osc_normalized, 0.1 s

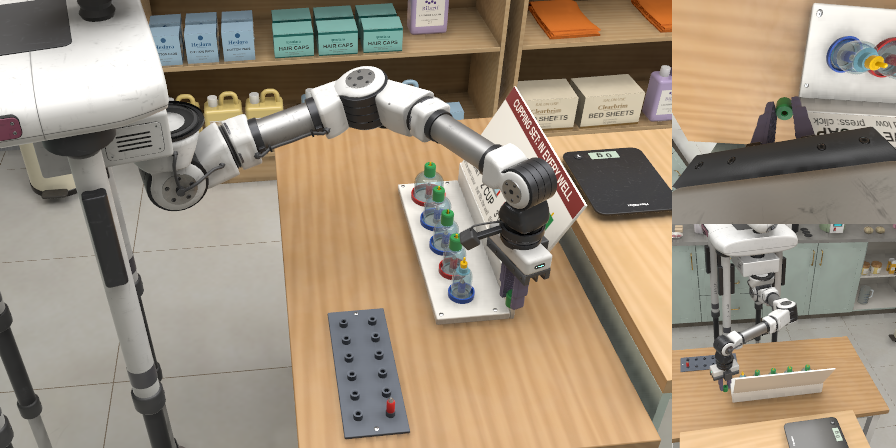R 727 -354 84, 0 -1 -100, -8 100 -1, 22. Base. Camera 163 -1193 991, 24 76 -61, 95 -31 -2

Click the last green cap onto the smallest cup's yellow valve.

[-0.048, 0.101, 0.086, -0.009, 0.012, -0.069, 1.00, 0.000, 0.000, 0.000]
